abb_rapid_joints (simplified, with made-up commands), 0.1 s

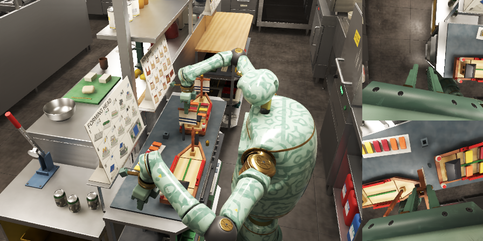R joints 131 56 -123 109 137 -97 76, 439 -299 1125, 1 1 -100, -1 -100 -1, 22. L joints 114 80 -89 113 132 -113 61, 424 398 1177, 25 -5 -97, -18 -98 0, 24. Torso joints 385. Base. Camera 69 1137 2081, 22 -79 -57, -97 -26 -2
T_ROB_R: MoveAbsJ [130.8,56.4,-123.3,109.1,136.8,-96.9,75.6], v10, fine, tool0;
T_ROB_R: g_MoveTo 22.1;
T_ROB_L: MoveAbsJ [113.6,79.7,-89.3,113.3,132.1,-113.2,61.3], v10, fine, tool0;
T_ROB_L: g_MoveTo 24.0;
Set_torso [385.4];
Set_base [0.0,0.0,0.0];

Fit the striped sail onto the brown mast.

T_ROB_R: MoveAbsJ [134.3,52.8,-123.0,117.0,139.9,-96.0,84.9], v400, fine, tool0;
T_ROB_R: g_MoveTo 0.3;
T_ROB_L: MoveAbsJ [113.6,79.7,-89.3,113.2,132.1,-113.2,61.2], v10, fine, tool0;
Set_base [0.0,0.1,0.0];
